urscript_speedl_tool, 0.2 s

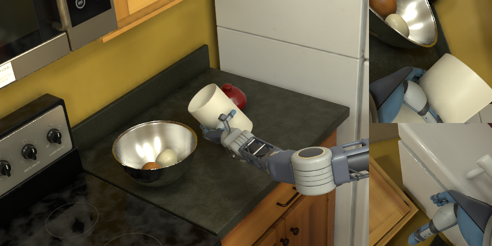R 455 628 1804, -96 -13 23, 24 -9 97, 81, tips 13 -10 103, 18 89 104, 3 90 105, -11 90 102. L -8 1047 1667, 8 -17 98, 77 -61 -16, 81, tips 0 23 95, 19 -96 101, 2 -96 103, -12 -95 99. Camera 1163, -6 53 84, 99 10 0

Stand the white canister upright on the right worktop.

speedl(in_tool([0.000, -0.001, 0.001, 0.00, 0.00, 0.00]), a=5) # right
rq_move(0) # right
set_thumb([0.000, 0.000, 0.000]) # right
set_index([0.000, 0.000, 0.000]) # right
set_middle([0.000, 0.000, 0.000]) # right
set_ring([0.000, 0.000, 0.000]) # right
speedl(in_tool([-0.043, 0.068, 0.018, 0.03, -0.22, 0.66]), a=5) # left
rq_move(0) # left
set_thumb([0.000, 0.000, 0.000]) # left
set_index([0.000, 0.000, 0.000]) # left
set_middle([0.000, 0.000, 0.000]) # left
set_ring([0.000, 0.000, 0.000]) # left
